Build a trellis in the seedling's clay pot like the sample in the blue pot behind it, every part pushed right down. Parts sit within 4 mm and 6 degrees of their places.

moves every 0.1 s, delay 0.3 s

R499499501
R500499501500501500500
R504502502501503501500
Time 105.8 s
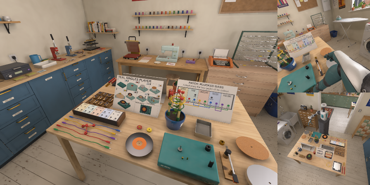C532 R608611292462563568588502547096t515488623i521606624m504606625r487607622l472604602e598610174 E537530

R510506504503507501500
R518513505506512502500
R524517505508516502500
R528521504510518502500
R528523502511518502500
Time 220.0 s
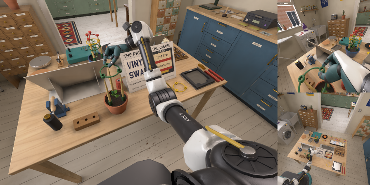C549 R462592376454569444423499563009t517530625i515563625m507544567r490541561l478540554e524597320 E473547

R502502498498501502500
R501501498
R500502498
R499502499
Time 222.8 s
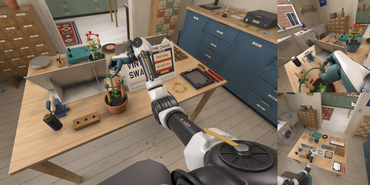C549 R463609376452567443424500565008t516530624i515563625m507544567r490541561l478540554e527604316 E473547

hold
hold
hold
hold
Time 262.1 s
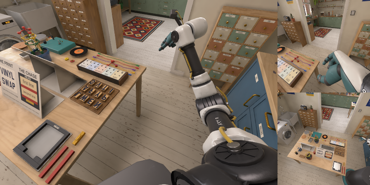C549 R533586411442579520531499595023t515520625i515573625m506544574r490540566l479539560e569598314 E473547

B530434559
B529435558
B528436556
B527438555
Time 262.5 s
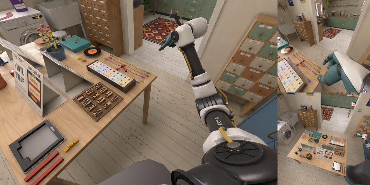C549 R533586411442579519531500595023t515520625i515573625m506544574r490540566l479539560e568598314 E473547

B526441553
B525444550
B524447547
B522450544
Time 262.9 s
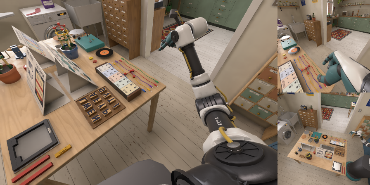C549 R533586411442579519531500595023t515520625i515573625m506544574r490540566l479539560e569598314 E473547

B520453541
B518456538
B516460535
B515465531
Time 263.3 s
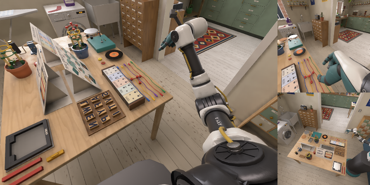C549 R533586410442579519531500595023t515520625i515573625m506544574r490540566l479539560e569598314 E473547

B513469527
B511474523
B509478520
B507482516
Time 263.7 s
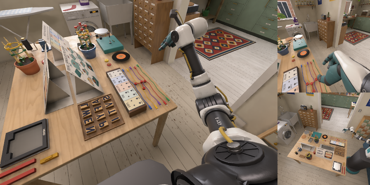C549 R533586410442579519531500595023t515520625i515573625m506544574r490540566l479539560e569598314 E473547

B505487511
B503492507
hold
hold
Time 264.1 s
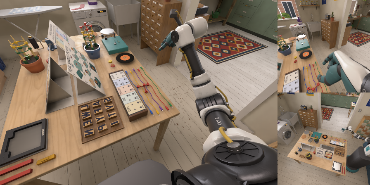C549 R533586410442579519531500595023t515520625i515573625m506544574r490540566l479539560e569598313 E473547

hold
R497506498t500504499i500498500
R494517498500501501500t500507499i500496500m500500497r500501498l500500498
R489532496500502502500t500504499i500498500m500500499r499500500l501500500
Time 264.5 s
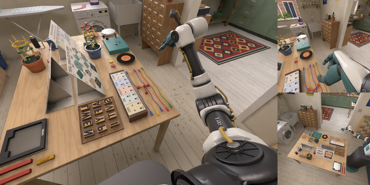C549 R533586410442579520531499595023t515520625i515573625m506544574r490540566l479539560e570598314 E473547

R485541494501502502500t500499500m500500501r500500501l500500501
R481549493501503502500r500500501l500500501
R479553492501503503500
R479555492501503503500
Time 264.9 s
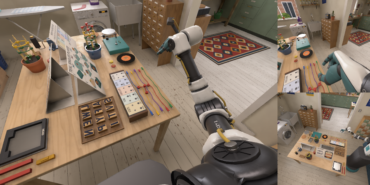C549 R529598409441578521533500594017t515525624i515571625m506543573r490540566l479539559e569604309 E473547

R480555492501503502500
R481555494501503502500
R482555495501503502500
R486548497
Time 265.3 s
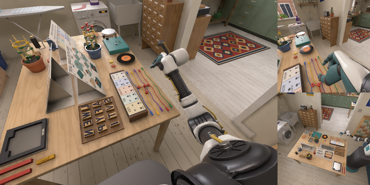C549 R521620407439575524537500593019t515523624i515571625m506543574r490540566l479539560e562617300 E473547

R490540499
R495529500
R497521500
R498510499
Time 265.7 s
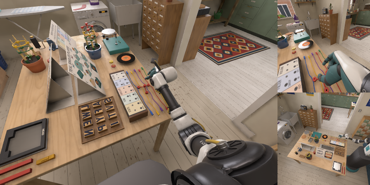C549 R516640407438574526539500592019t515523624i515571625m506543574r490540566l479539560e554624294 E473547

hold
hold
hold
hold
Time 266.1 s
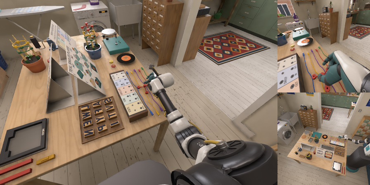C549 R515646407438574526539500592019t515523624i515571625m506543574r490540566l479539560e552625293 E473547

R500498500
R500497500
hold
hold
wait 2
